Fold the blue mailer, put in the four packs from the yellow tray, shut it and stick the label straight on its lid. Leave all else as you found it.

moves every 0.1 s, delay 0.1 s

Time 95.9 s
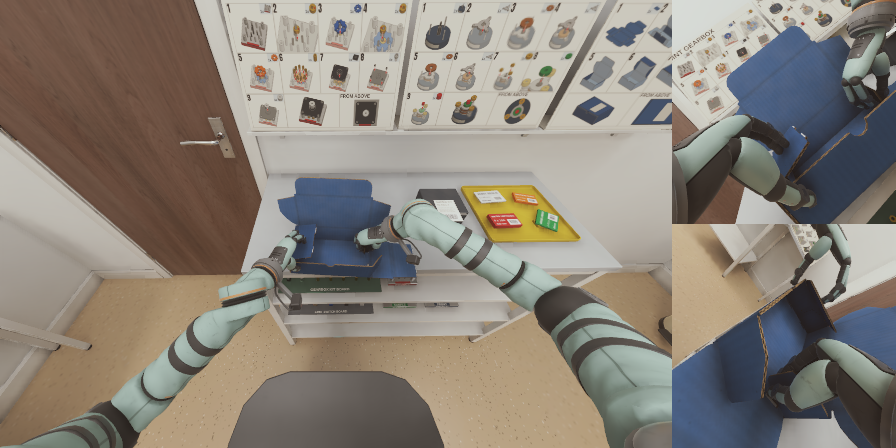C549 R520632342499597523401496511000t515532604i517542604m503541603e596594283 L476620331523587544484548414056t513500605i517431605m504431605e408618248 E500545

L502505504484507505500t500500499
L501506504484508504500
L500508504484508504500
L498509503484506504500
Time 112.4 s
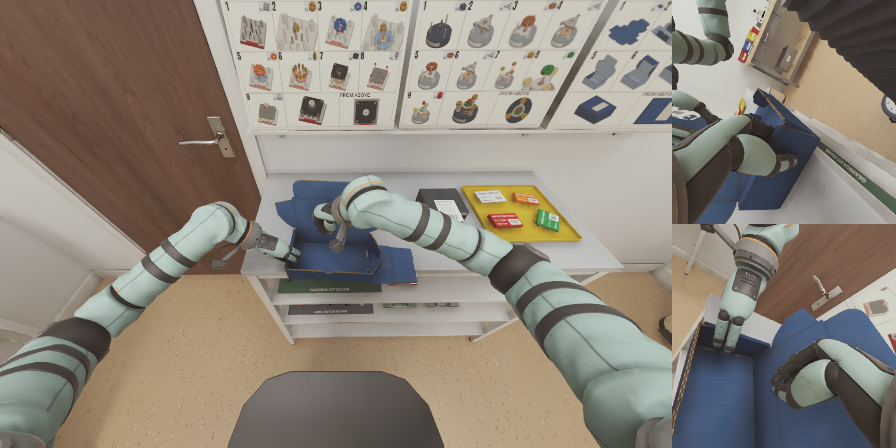C549 R493608338500600509428494570000t513539602i518544604m504544603e578585298 L466627330513597522402509518004t516459603i517442604m504442604e393598272 E500545

R482501503498514502500t500493503i500502501m500503502 Lt498488494m500505498
R478501504498516502500
R476502504498517504500
R476503504498516507500
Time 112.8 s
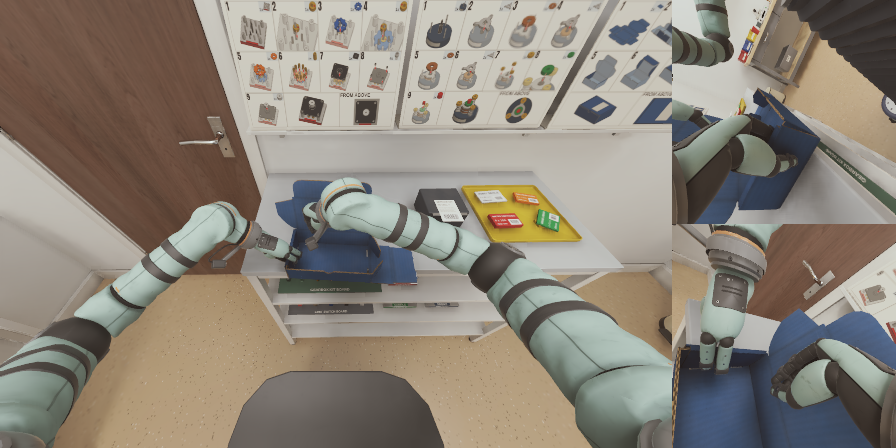C549 R485609340500600506443495582000t512535604i517546605m504546605e568586300 L466627330513597522402509518004t515459603i517442604m503442604e393598272 E500545

R477503504498514511500
R480504503498512513500
R484507502499509512500
R488510502499507509500
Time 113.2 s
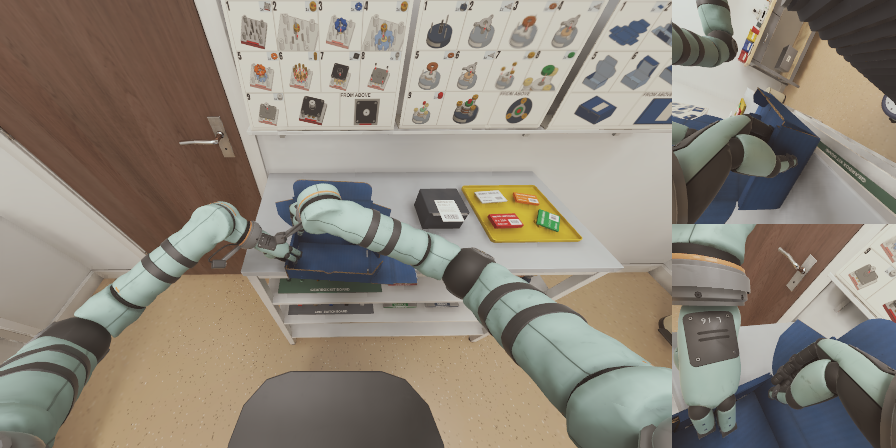C549 R474611342486599503463492593002t512532605i517547605m504546605e558590298 L466627330513597522402509518004t515459603i517442604m503442604e394598272 E500545

R494510500500504505500
R499510499
R501508499
R501507499
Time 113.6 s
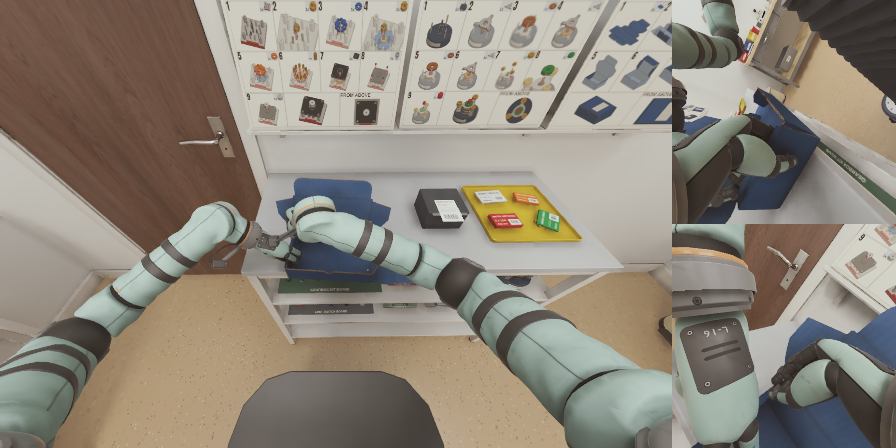C549 R470616343478598503470490595002t512532605i517547605m504546605e556593296 L466627330513597522402509518004t515459603i517442604m503442604e394598272 E500545

R501507499
R501509500t500499500
R501510500 Lt499486494m500505498
R501512501 Lt500482491i500512496m500506497
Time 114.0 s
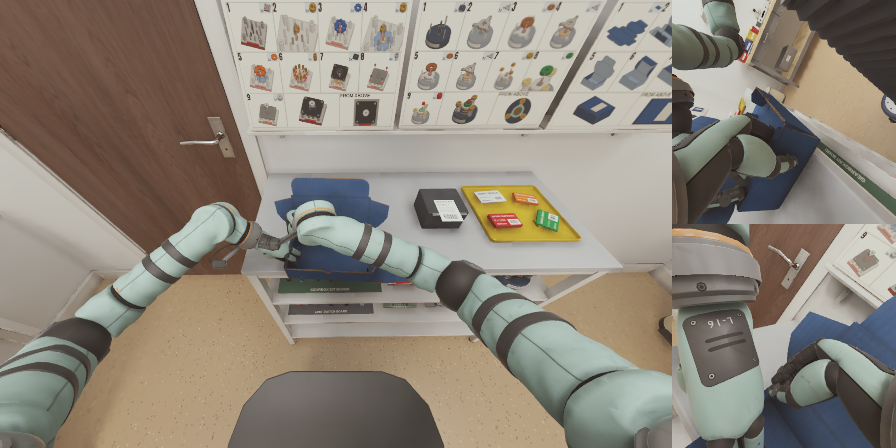C549 R470617343478597504470490595000t514534604i517547605m504546605e556594296 L466628331513597522402509518004t515460603i517443604m503443604e394598273 E500545

Rt497496501 Lt500478489i500514496
Rt496494502 L502498501t501476487i500514495
Rt494493502 Lt501475487m501506498
Li500514495
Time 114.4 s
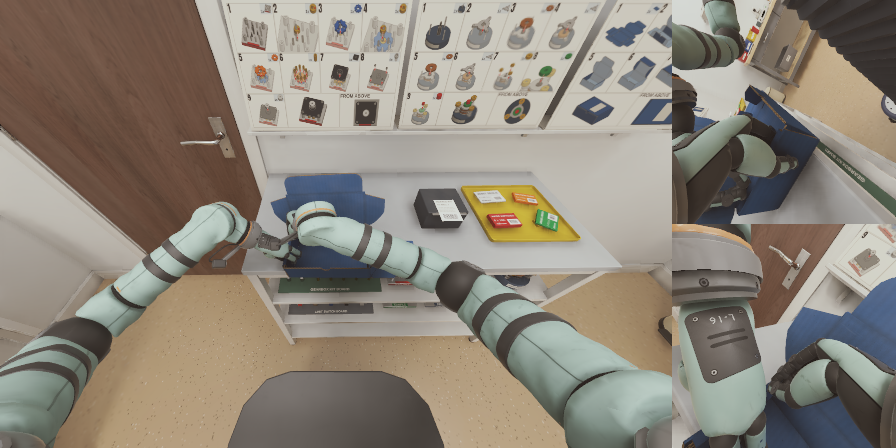C549 R470618343477597503470490595000t517536603i517547605m504546605e556594296 L466628331513597522402509518004t514461604i517444604m503445603e394598273 E500545

Rt493492502 Lt500481492i500511497m500504499
Rt492491503 Lt500493497i500504499m500501499
Rt491490503 Lt500501500i500499500m499500500
Rt491490503 Lt500501500i500499500m500499500
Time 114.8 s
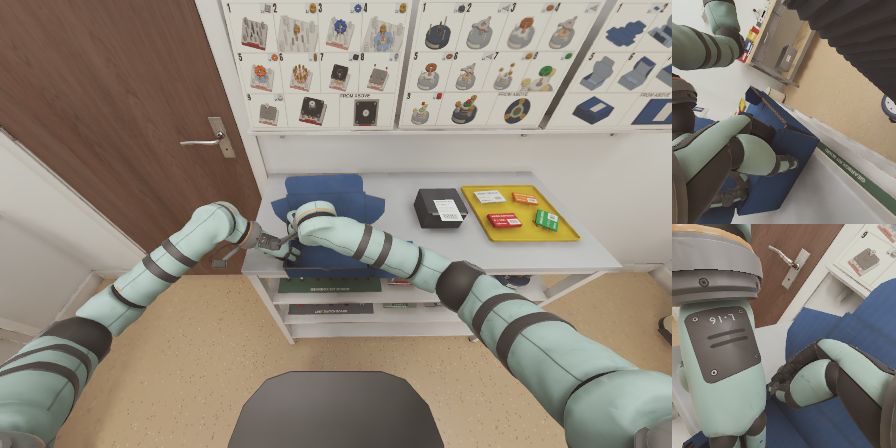C549 R470618343477597503470490595000t516536603i517547605m504546605e556594296 L466627331513597522402509518004t514461604i517444604m503444604e394598273 E500545

Rt490489502 Lt500501499i500498500m500498500
Rt490488502 Lt500501499i500498500m500497500
Lt499507499i500494500m500494500
Rt491488502 Lt498516500i500492501m500492501
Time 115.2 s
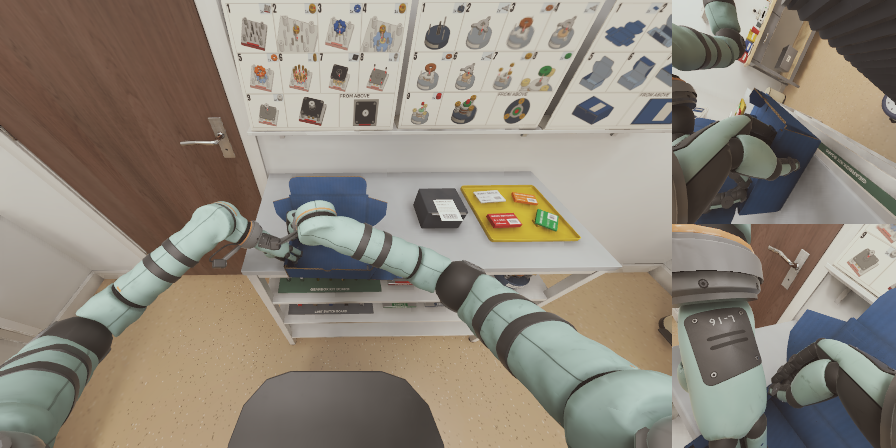C549 R470618343477597503470490595000t513535604i517547605m504546605e556594296 L466627331513597522402509518009t515464604i517441604m503442603e394598273 E500545

Rt492488502 Lt498516500i501494500m500494501
Rt492487502 Li501498500m500498501
Lt500505500i501502500m500502501
R501513501t494487501 Li500503501m500503501
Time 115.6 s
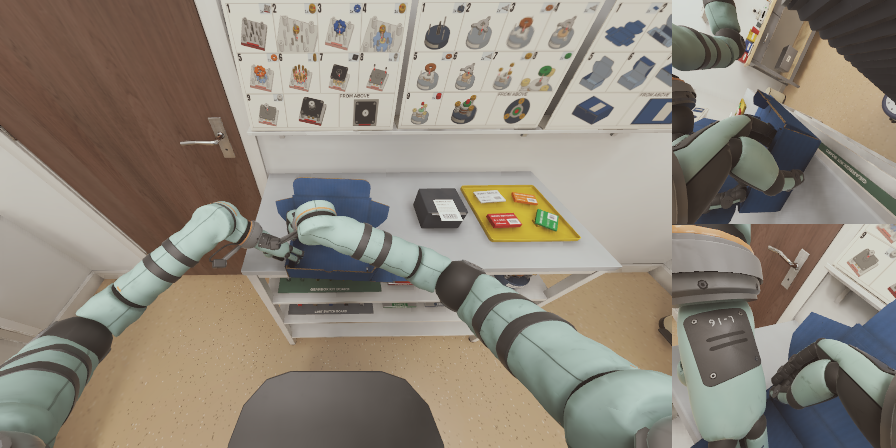C549 R470618343477597503470490595000t512534604i517547605m504546605e556594296 L466627331513597522402509518031t513479604i518435605m503435604e394598273 E500545

R501515501 Li500504500m500504500
R501516501t494486502m499501500 Li500504500
R501517501t497491502i500499500
Rt501501500i500496499m500499500
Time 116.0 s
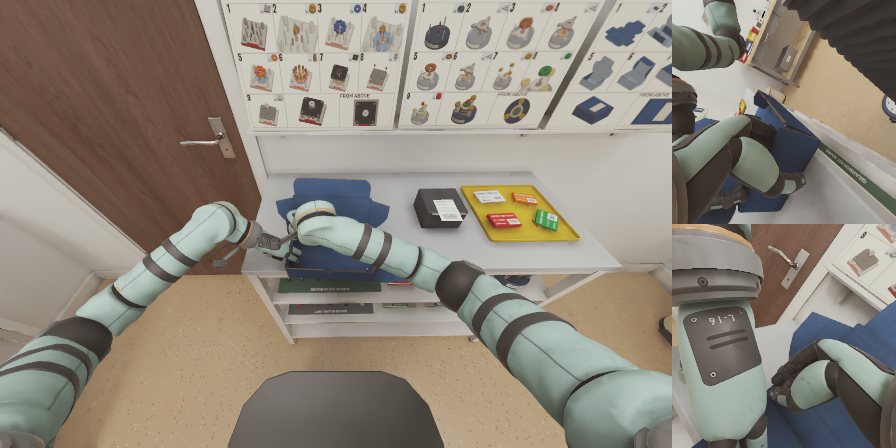C549 R470618344477597504470489595001t511533603i517547605m504546604e556594296 L466627331513597522402509518029t513481604i518439605m503439605e394598274 E500545

Rt502508497i500492497m500497499
Rt501511496i499489495m501495498
hold
Ri499491496
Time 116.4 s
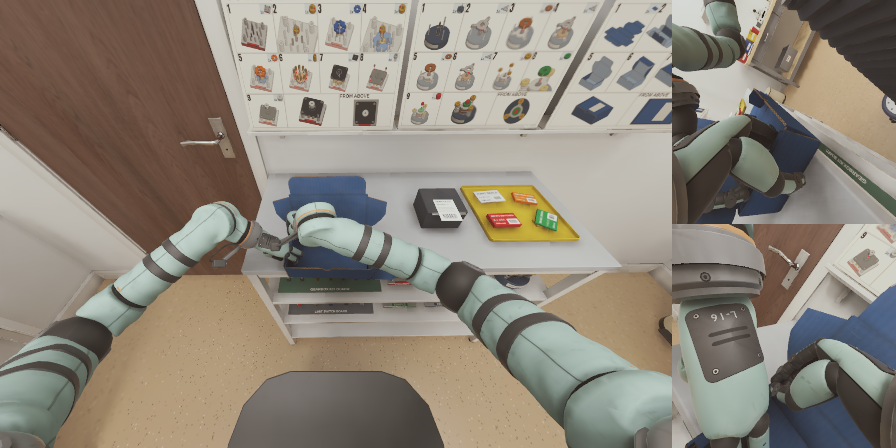C549 R470618344477597504470489595000t514538601i518545605m503544604e556595296 L466627331513597522402509518028t513481604i518440605m503440605e394598274 E500545

Rt501507498
Ri500492497
Rt501506498i499492497m500499500
Rt500505498i499492497 L500500502
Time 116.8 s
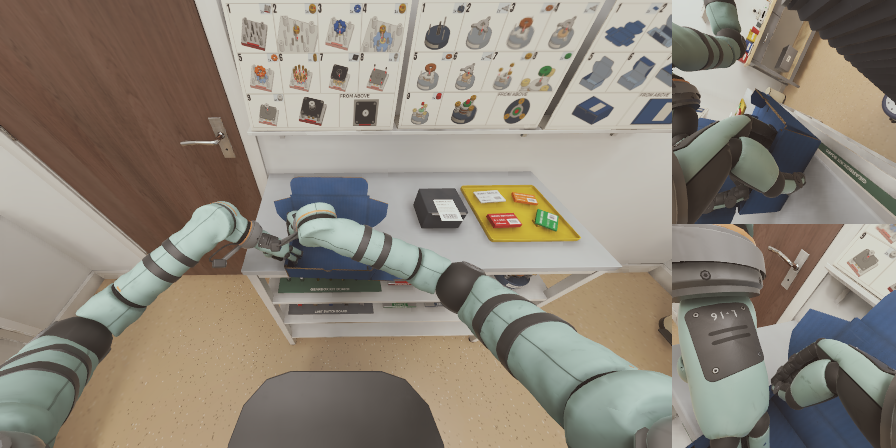C549 R470618344477597505470488595000t514539601i518545604m504543603e556595296 L466627331513597522402509518028t513481604i518440605m503440605e394598274 E500545

Rt500502500i499492497m499500500 L500501504
hold
Rt500501500i499493497
hold
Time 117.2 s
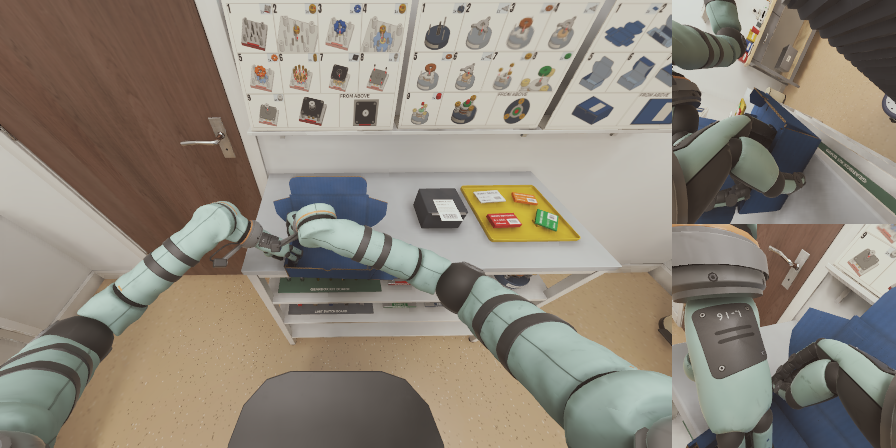C549 R470619343477597504470489595000t514541601i519546605m503543604e556595296 L466627332513597522402509518028t513481604i518440605m503440605e394598274 E500545

Rt499500501i499494498m501500500
Ri499493498
R501510503t500502500i499492497 L501499502
R501507503 L503497501
R501502502t500501500i499493497 L503494500
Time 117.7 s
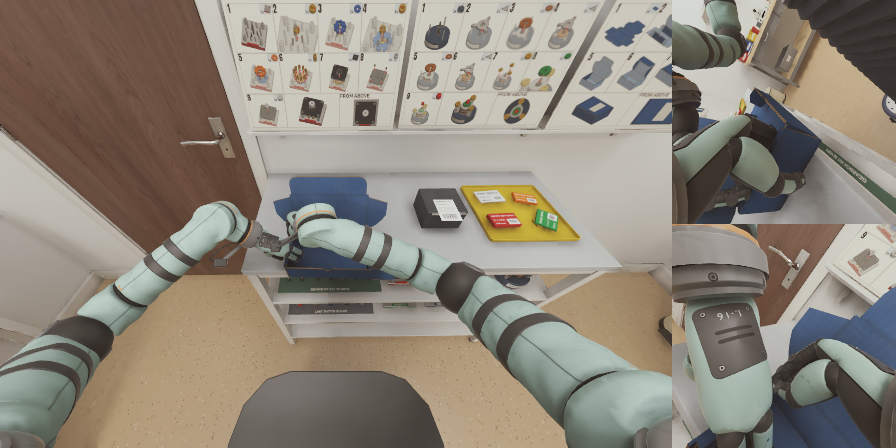C549 R470619343477597504470489595000t514541601i519546605m504543604e556595296 L466627332513597522402509518028t513481604i518440605m503440605e394598274 E500545

R502496502t500501500 L502491499
R503489501t500501500i499494498 L501488497
R508481497t499493503i499501501m499503502 L501486494
R518478493500501497500 L501485492
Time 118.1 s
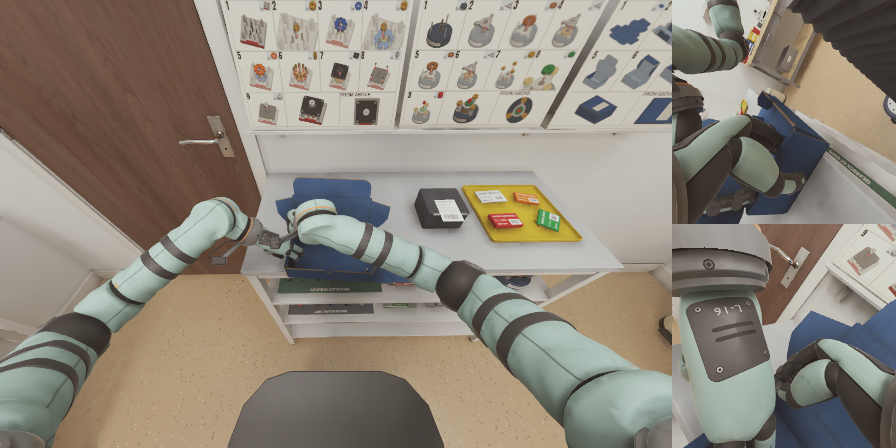C549 R471616343478597503470490595000t514539602i518545605m504543604e556594295 L468624330513597522402509518028t513481604i518440605m503440605e393596273 E500545

R527480491500502493500 L501485493
R534486488501503490500m500501500e516495503 L501487495
R538491488501504488500 L501488496
R533493489500504488500 L501489496
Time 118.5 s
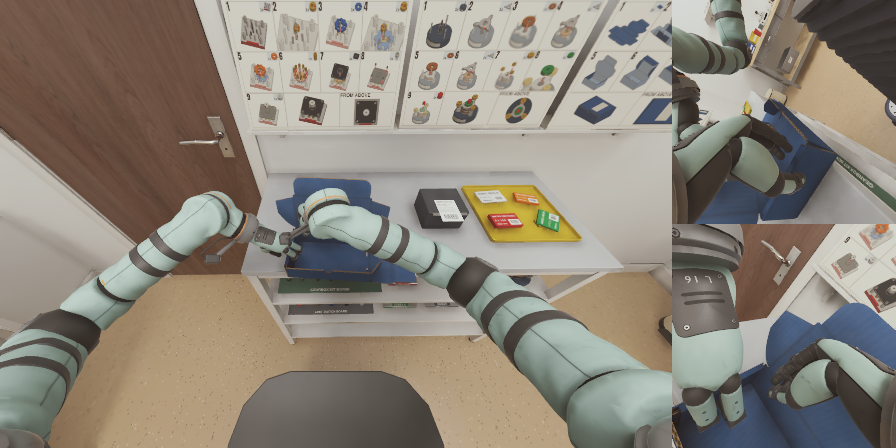C549 R482609339487599505472492596001t513532604i517546606m503546606e562593296 L467618328513597522402509518028t513481604i518440605m503440605e391593274 E500545

R525495491500503490500 L501492496
R514497495 L500495498
hold
R501499499
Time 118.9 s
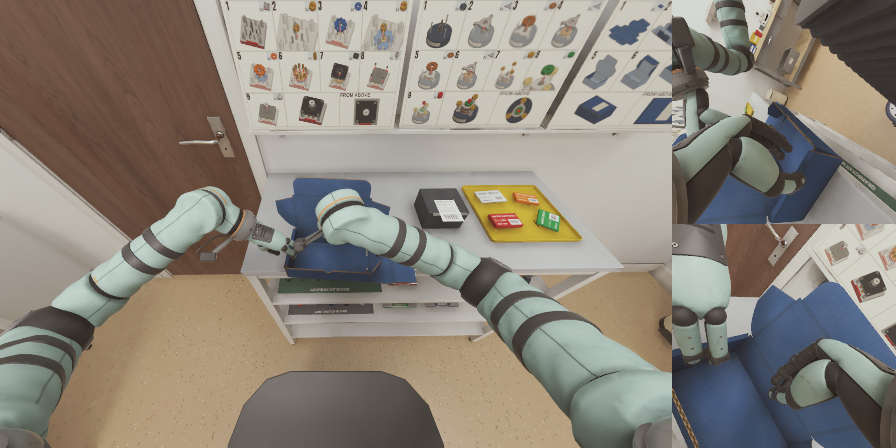C549 R493607336500600506475494597002t513532605i517546606m503546605e566593296 L467614327513597522402509518028t513481604i518440605m503440605e390591274 E500545

hold
hold
hold
L501499497
L502498496
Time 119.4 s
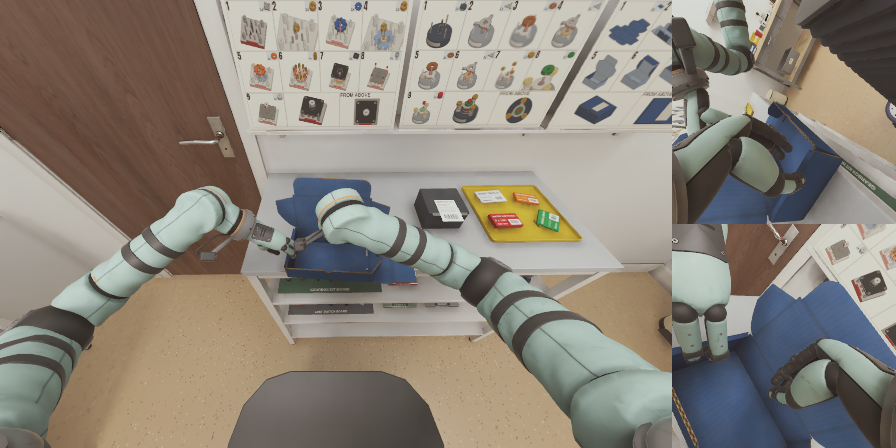C549 R493607336500600505475495597002t513532605i517546606m503546605e566592296 L467614327513597522402509518028t513481604i518440605m503440605e390591274 E500545

hold
hold
R508499498500503500500i500501500m500501500 L506498503497497501500t500501500
R515499497499505500500t500494500i500506500m500506500 L513497506494493502500t500497500i500504500m500504500
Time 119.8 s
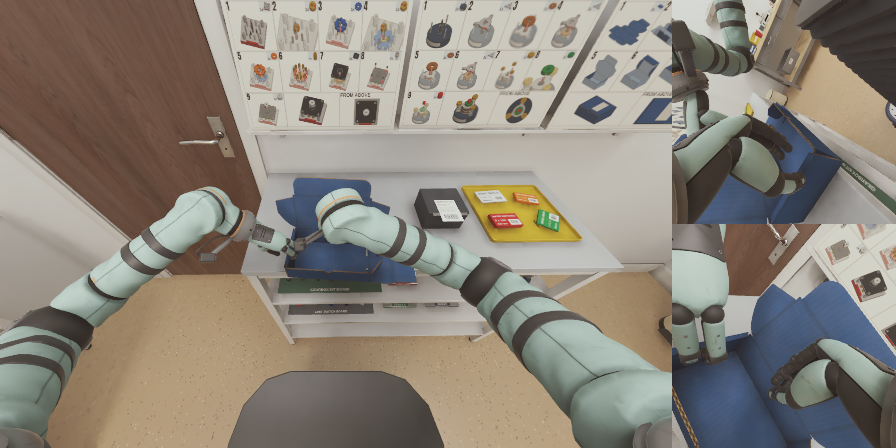C549 R493607336500600505476495597002t513532605i517546606m503546605e566592296 L468614326513597521402509518028t513481604i518440605m503440605e390591274 E500545

R522500496499507500500t500488500i500512500m500512500 L519495509493490503500
R526500495499508500500t500484500i500515500m500514500 L523495511491488504500t500496500i500505500m500504500
R527500495498509500500t500483500i500517500m500516500 L524496511490488504500t500497500i500505500m500504500
R527500495498509500500 L524499511491488504500t500497500i500505500m500504500e523497521
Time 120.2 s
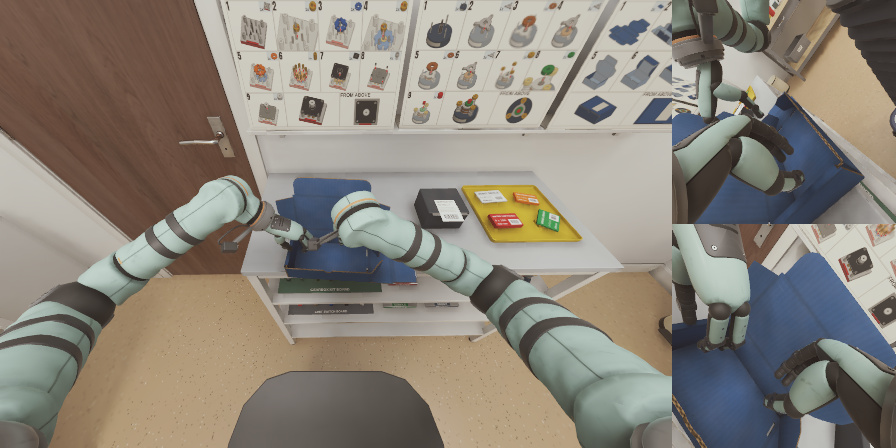C549 R503607334500600504487497599027t513520605i517559606m503559605e571595293 L476613331505599510400505501020t513477604i518445605m503444605e395588283 E500545

R526500495499509500500m500507500 L522508510493489503500t500497500i500505500m500504500
R526501496499508500500 L519518508495491502500t500497500i500505500m500504500
R526502496498507500500 L514524505498494501500t500497500i500505500m500504500
R526503496499507500500 L510527503500496500500t500497500m500504500
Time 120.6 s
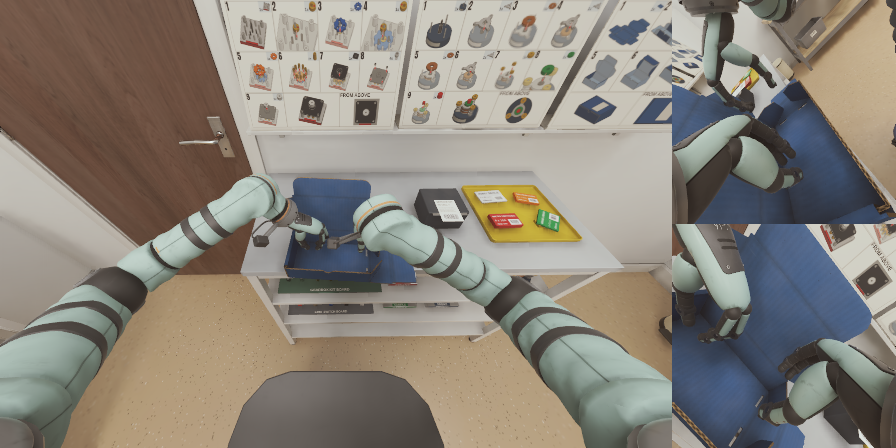C549 R515608333500600501500499600045t512511605i518568606m503568605e578597289 L485619335500600499401500485012t513474604i518451605m503449605e405589290 E500545

R526504496499505500500 L507527502t500496500m500504500
R525506496499503500500 L506524501501498500500
R525507497500502499500 L504518500t500496500
R524508497500501499500 L501511499t500496499i500504499m500501500
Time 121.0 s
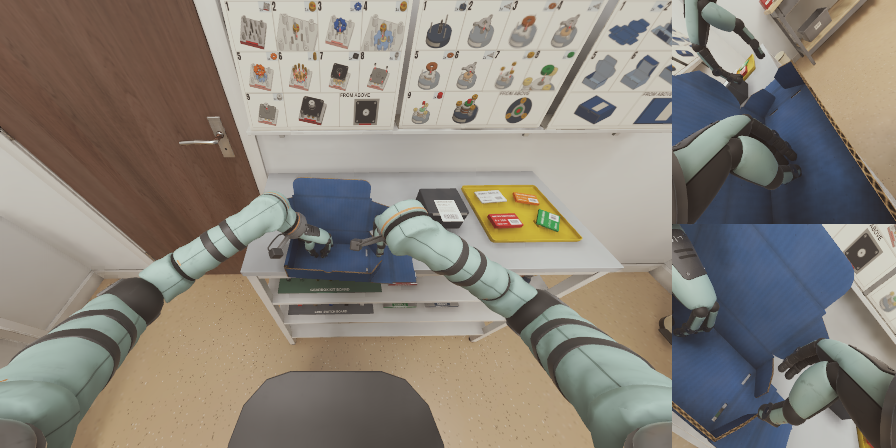C549 R526611331500600500507500600045t512511605i518568606m503568605e586599283 L488631336500600499402500482005t513470604i518453605m503453605e410595288 E500545

R519507497500501500500 L500506499t499499500i499500500
R514506498 L500507499t500497499i500502499
R509503500 Lt501492498i499504498m501502499
L500507500t501488496i500507497m501504498
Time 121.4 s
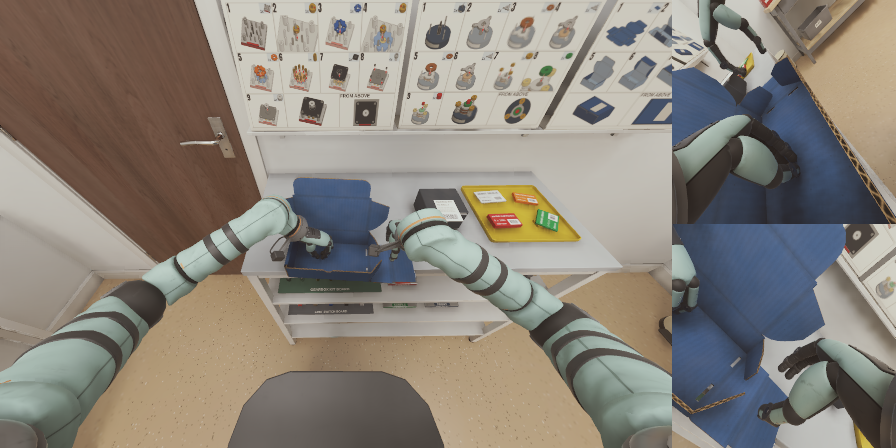C549 R534615331500600500508500600045t512511605i518568606m503568605e594599279 L488632337500600500402500482002t512469604i518455605m503454605e410596288 E500545

Lt502488496
Lt501488496
Lt501491497
L501506499t501492497
hold
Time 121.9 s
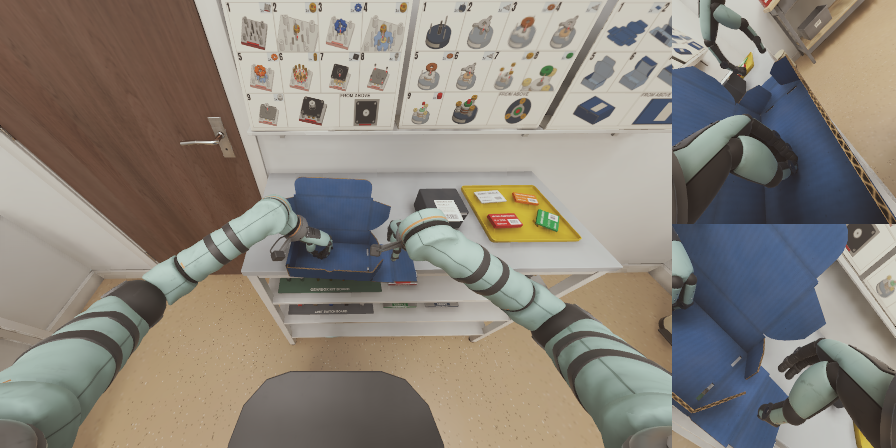C549 R534615331500600500508500600045t512511605i518568606m503568605e595599278 L488633337499600500402500482000t513465603i518458604m504457603e411596288 E500545

R501499501 Lt501493498i499503499
hold
hold
hold
R500507501 Lt501494498i500502499m500500501
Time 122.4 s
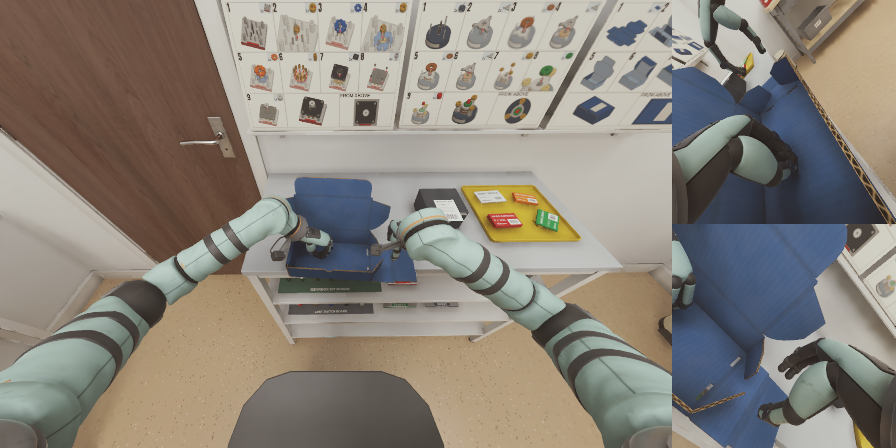C549 R534615331500600500508500600045t512511605i518568606m503568605e595599278 L488633337500600500402500482000t513465603i517458604m504457603e411596288 E500545

R500515502 Lt501495498
R500522503 Lm500499500
R499525503 Lt501496499i500502500
R490518502 Lt501495499
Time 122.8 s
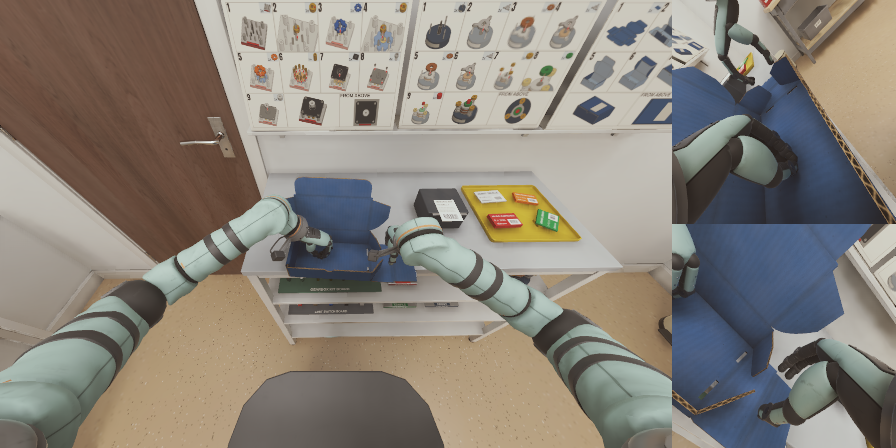C549 R534622332500600500508500600045t512511605i518568606m503568605e595601276 L488633337500600500402500482000t513465603i518458603m504457604e411596288 E500545

R481509502e486504507 Lt501492498i500503499m500501500
R477503502
R477500502 Lt501493498
R479499502 Lt501494498i499502499m500499500
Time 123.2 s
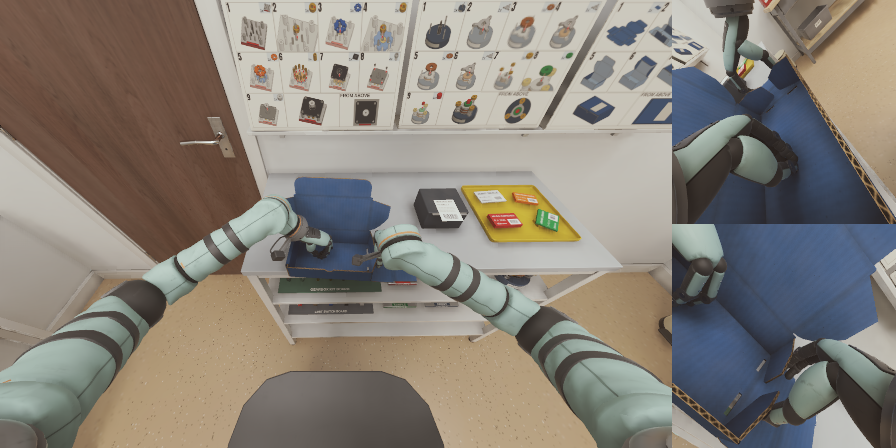C549 R526627333500600500508500600045t512511605i517568606m503568605e590603278 L488632337500600500402500482000t513465603i518458604m504457604e411596288 E500545

R481499501 Lt501496499i499501500
R484499501 Lt501497500i499500500
R487499501t501500500i501499499 Lt501498500
R490498501 Lm500499501
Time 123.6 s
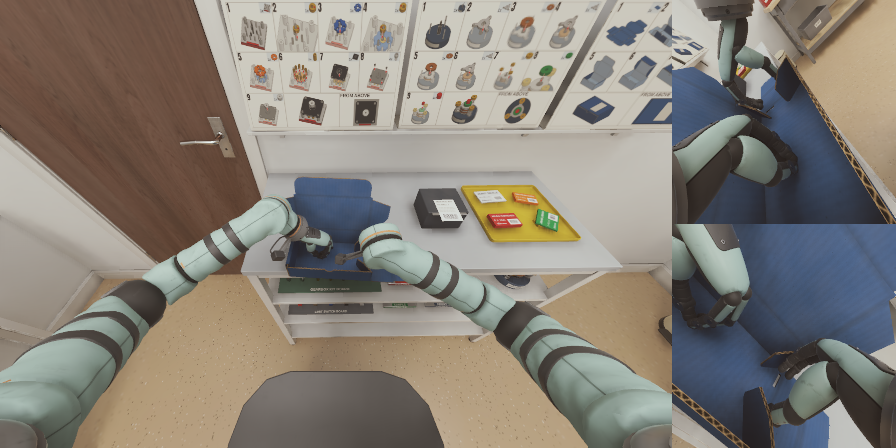C549 R518627334500600500508500600045t512511605i517568606m503568605e582605281 L488632337500600500402500482000t513465603i517458604m504456604e411596288 E500545

R492499501t502500500
Ri501501500 Lt501499500i501500500
R500499500 Li500499500
R507499499 Lt501500500
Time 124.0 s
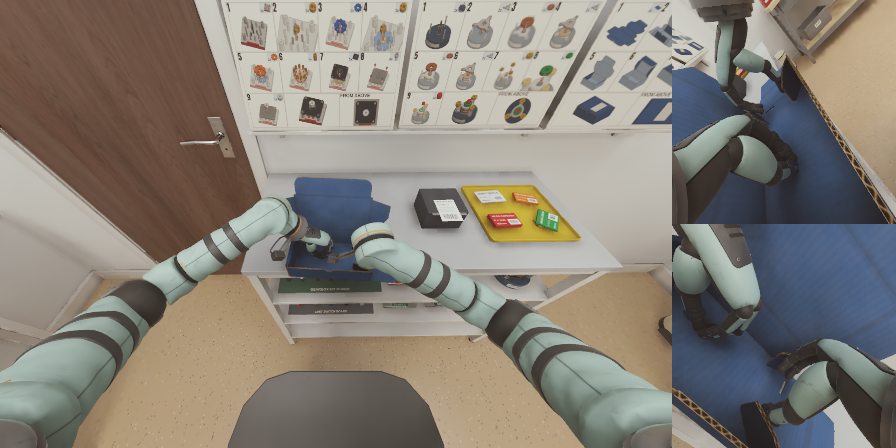C549 R515627334500600500508500600044t513511605i518567605m503568605e579605282 L488632337500600500402500482000t513465603i517457604m504455604e411596288 E500545

R514499499t501499500i500501501
R521499499e520495495
R526498498i499501500 Lt500498500i500501500
R528496498t500499500i499501500 Lt501496499i500502500
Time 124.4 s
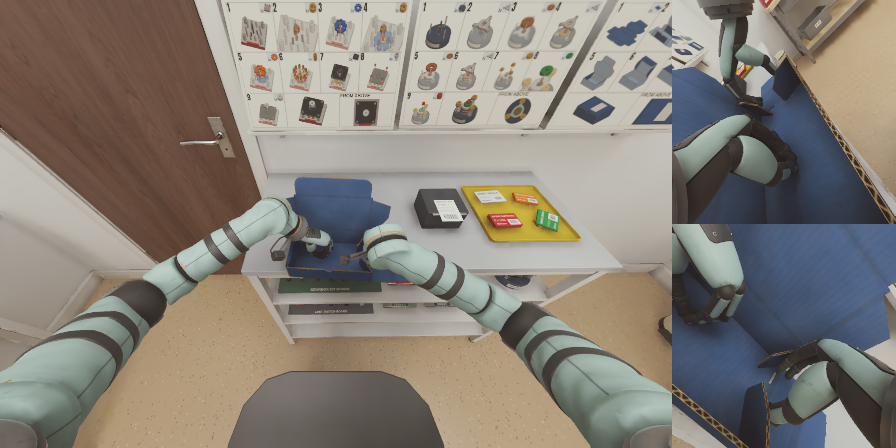C549 R522627334500600500508500600045t514511605i518568606m503568605e584604280 L488633337500600500402500482000t513466603i517456604m504456604e411596288 E500545

R528493498t499500500
R525492498i500499500
R519493499i500499500 Lt500497499i500501500
R510496500 Lt500499500i500499500
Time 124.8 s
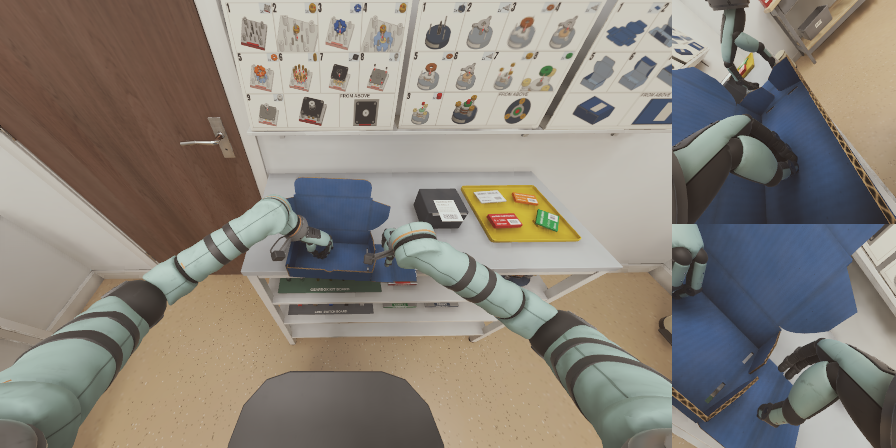C549 R533624333500600500508500600045t513510605i518568606m503568605e594602276 L488633337500600500402500482000t513466603i517457604m504455604e410596288 E500545

hold
R500499500 Lt501500500m499499500
hold
R501499499 Lt500499500
R503499495504501501500 Lt501497499i500501500m500501500
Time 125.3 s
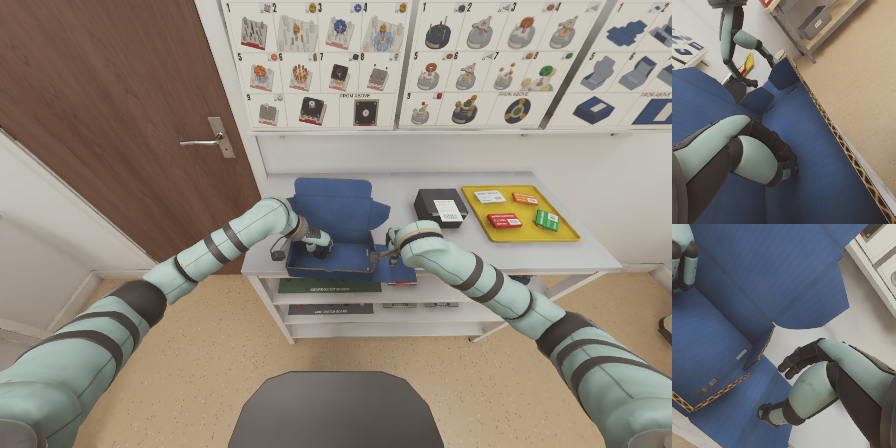C549 R535623333500600500508500600045t513510605i518568606m503568605e596601275 L488633337500600500402500482000t513466603i517457604m503455604e411596288 E500545

R506498491509501501500 Lt501494498i500502499
R510497487514502501500
R512497484517502502500e522500473
R512498483518502502500e523498472
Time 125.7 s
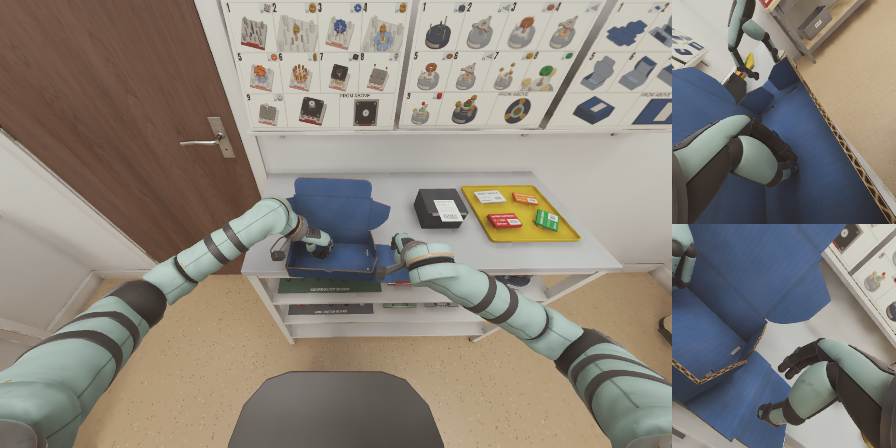C549 R538623329498599517510484598045t513510605i518568606m503568605e601602268 L488633337500600500402500482000t513466603i517457604m503456604e411596288 E500545

R512498483518503502500
R512499483517503502500 Li500503499
R512501484517503502500 Lt501494498
R511506485518504500500
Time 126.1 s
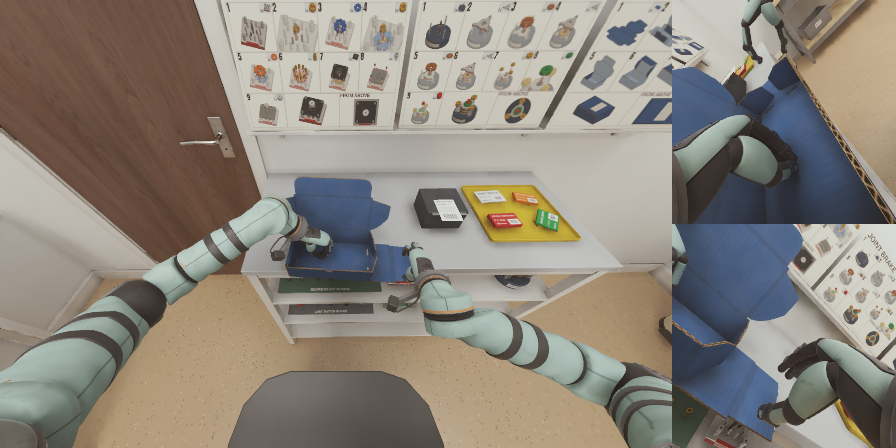C549 R543622322497590542515458590045t513510605i518568606m503568605e609602255 L488632337500600500402500482000t513466603i517457604m503456604e410596288 E500545

R508511487517505497500
R504519491515507494500e490514483
R501526495512509492500e481520489
R499527502510510492500e476521495
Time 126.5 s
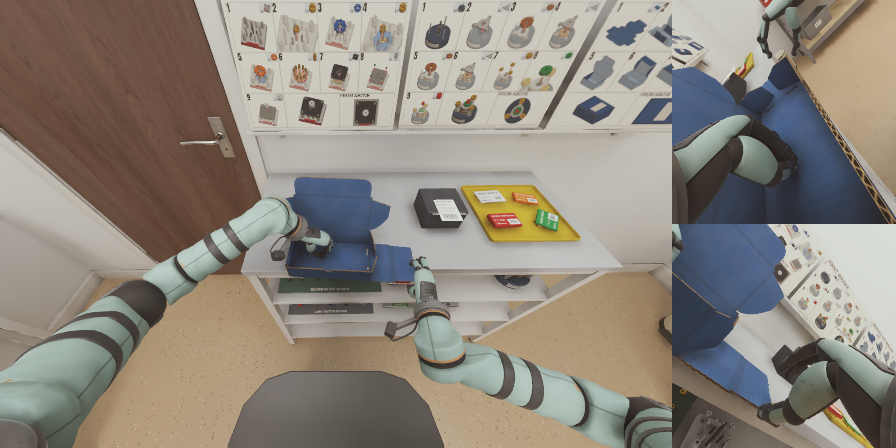C549 R547628318507577563519437575045t513510605i518568606m503568605e609605245 L488632337500600500402500482000t513466603i517457604m503456604e410596288 E500545

R499524508508509492500
R500513514505505495500
R500504518502502498500
R501499519501501499500
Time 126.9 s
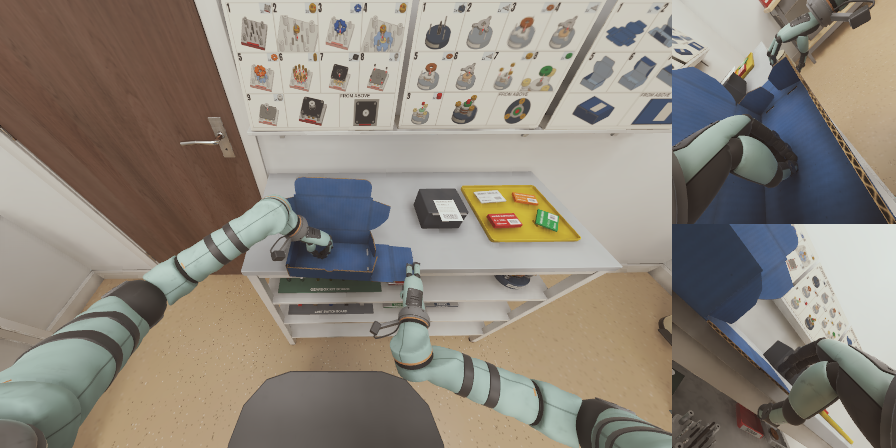C549 R547636322521569569520428566045t513510605i518568606m503568605e601612245 L488633337500600500402500482000t513465603i517457604m503456604e411596288 E500545

R502495518501501500500
R503488511
R502482503500501500500e503497505
R501478500500502500500e502498504
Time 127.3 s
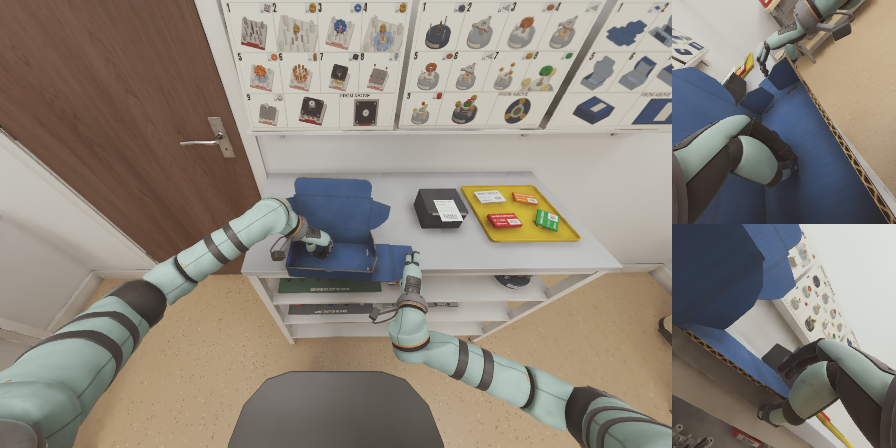C549 R548633328522568570521427565045t513510605i518568606m503568605e599612248 L488633337500600500402500482000t513465603i518457604m503456604e411596288 E500545

R500476499499502500500
R497473498t500501500
R493471497498502501500
R488471499e486507508
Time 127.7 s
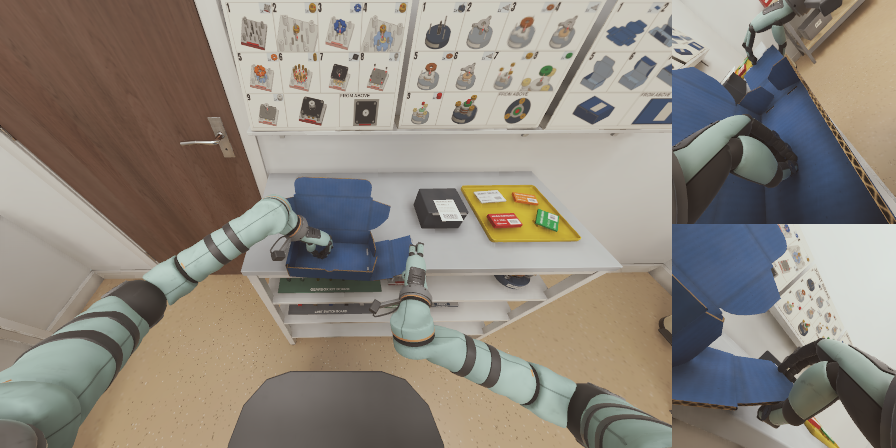C549 R547622328524569568522428566046t512509605i518568606m503568605e599612250 L488633337500600500402500482000t513465603i517457604m503456604e411596288 E500545

R484473501499500500500t501502500e483506513
R480475502498500500500e477508513
R477478502498500501500t502503500e472509513
R478483502e475508512
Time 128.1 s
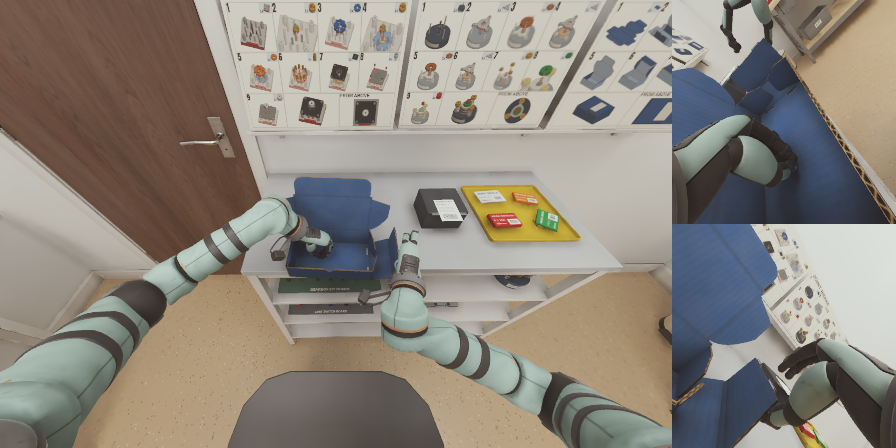C549 R539611328524571566524430567046t511509604i518568606m503568605e591615254 L488633337500600500402500482000t513465603i517457604m503456604e410596288 E500545

R483488502t503503500e480506509
R491494501e488503505
R498498500e496500501
R500499500t503500500e499500500
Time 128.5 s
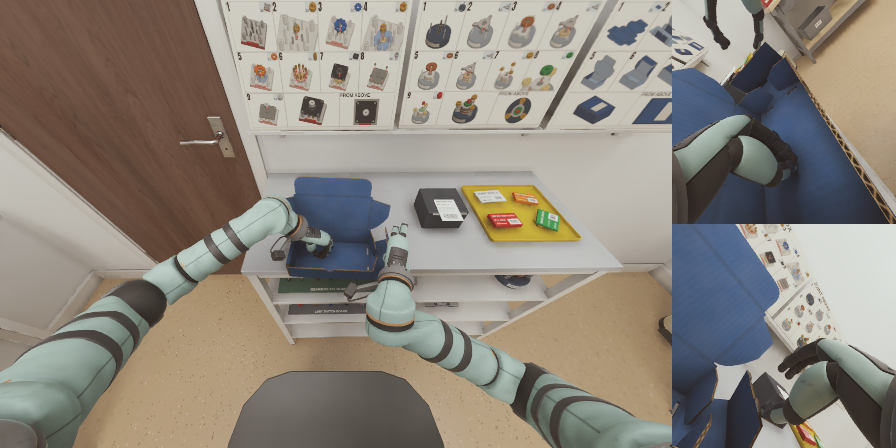C549 R533607328523572566524430568043t512513604i518568606m503568605e583617258 L488632337500600500402500482000t513465603i517457604m503456604e411596288 E500545

Rt503499500e499500500
Rt502498500
hold
hold
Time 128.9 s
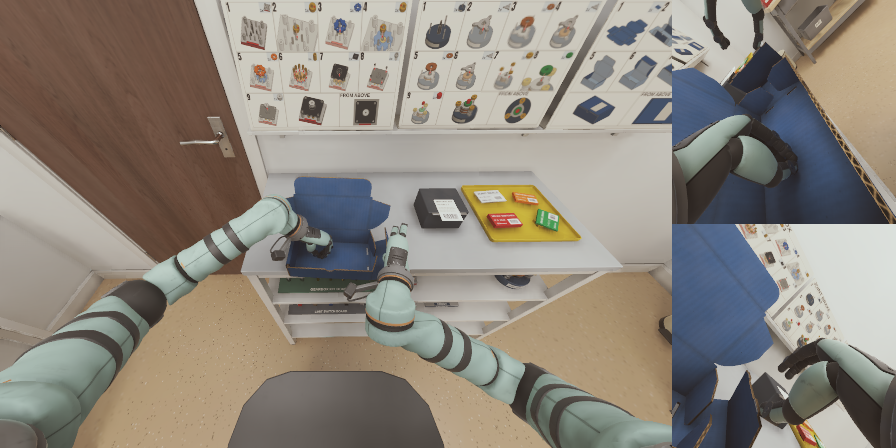C549 R533607328523572566524430568043t513512604i518568606m503568605e583618258 L488632337500600500402500482000t513465603i517457604m503456604e411596288 E500545

R500500500t501498501
Rt501497501
hold
hold
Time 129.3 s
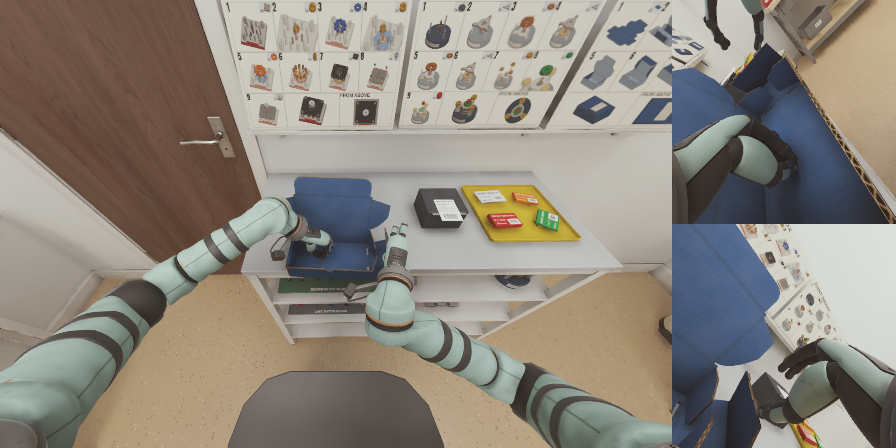C549 R533607328523572566524430568044t513511605i518568606m503568605e583618258 L488632337500600500402500482000t513465603i517457604m503456604e411596288 E500545

Rt501498500
R503500500499499501500
R509501499500497503500t501498499
R517504498501496505500
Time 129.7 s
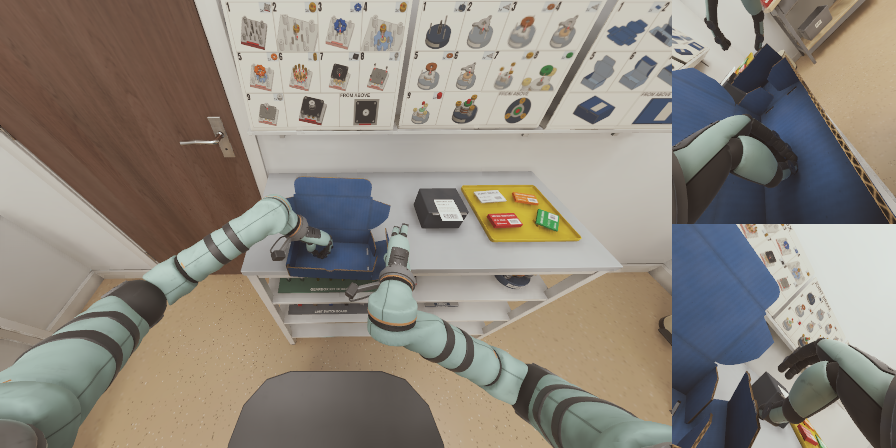C549 R534607328522572566524431568045t513511605i518568606m503568605e584617257 L488632337500600500402500482000t513465603i517457604m503456604e411596288 E500545

R523506498501494506500e539483490
R526508499502492507500e548475488
R528510498502490509500e551468484
R528513498502489510500e549463482
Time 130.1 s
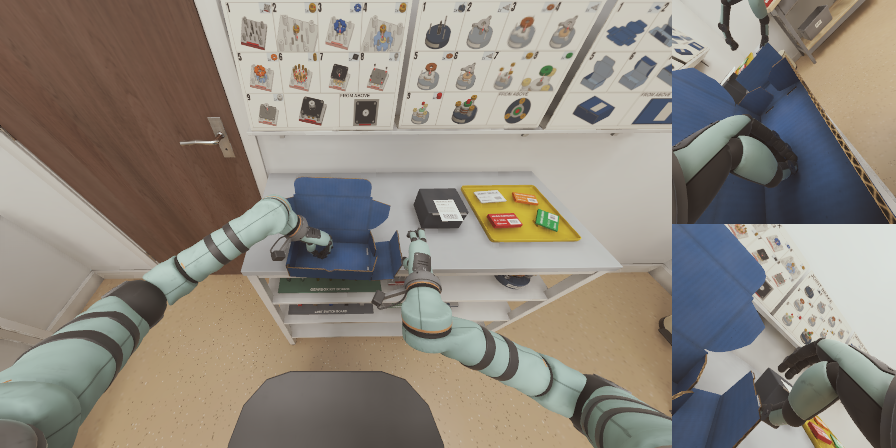C549 R544611328507572569523431569046t513510604i518568606m503568605e600610252 L488633337500600500402500482000t513465603i517457604m503456604e411596288 E500545

R526515499502489511500e543460483
R523517499502489511500t499501500
R519520499501488511500
R515522499501488511500
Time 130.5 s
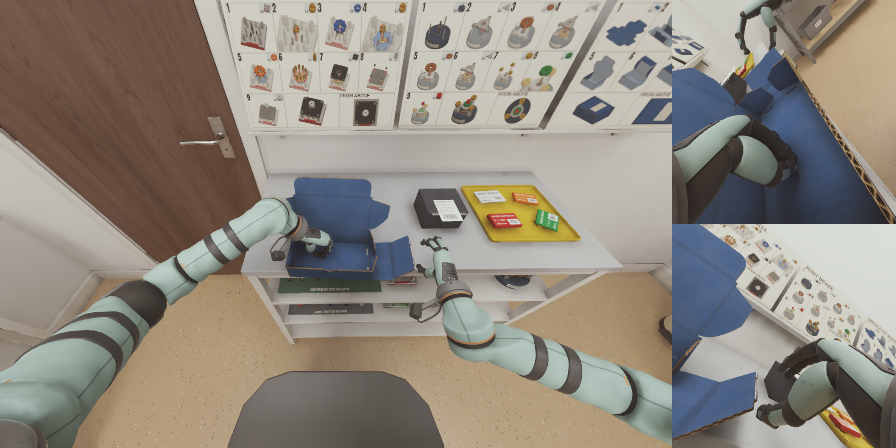C549 R554619327483569570522433571046t513509604i518568606m503568605e619594245 L488633337500600500402500482000t512465603i517457604m503456604e410596288 E500545

R510524499501488511500
R502525500501489510500e502498496
R493523501501491508500
R491516501500494505500
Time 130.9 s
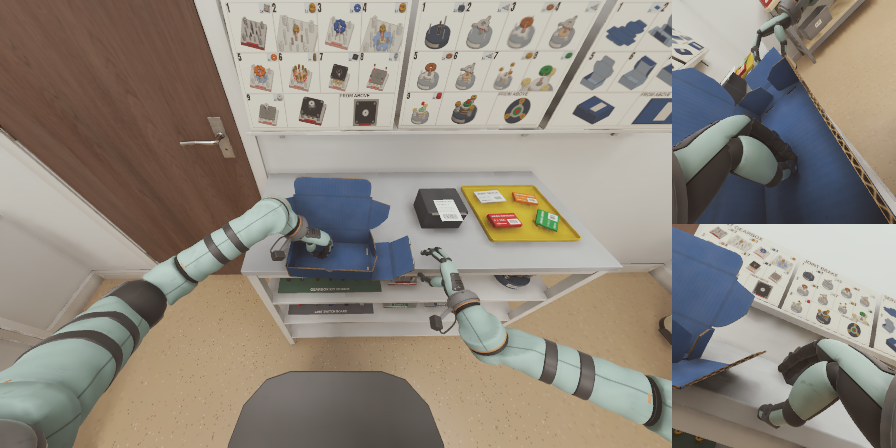C549 R556630327460563567520435573046t513510604i518568606m503568605e623588241 L488633337500600500402500482000t512465603i517457604m503457604e410596288 E500545

R495507500
hold
hold
hold
hold
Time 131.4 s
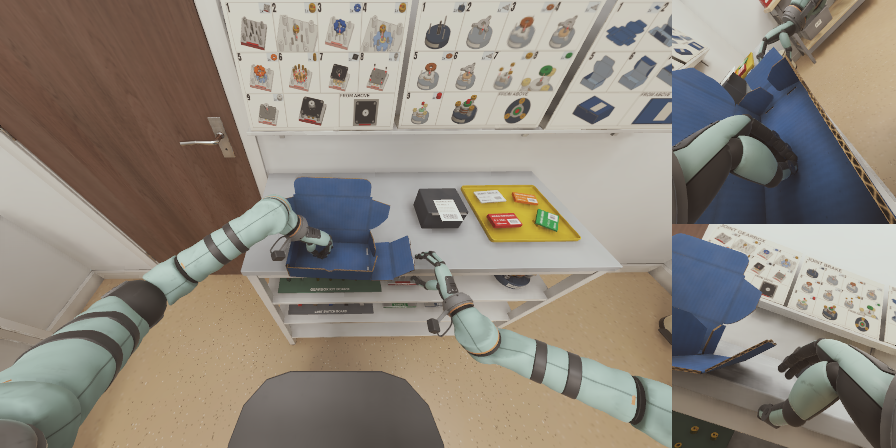C549 R554633327456562565519436574046t513510604i518568606m503568605e622591241 L488633337500600500402500482000t512465603i517457604m503457604e410596288 E500545

R492498500501500501500
R484498500501499501500
R478497501500498501500
R475496502500498502500
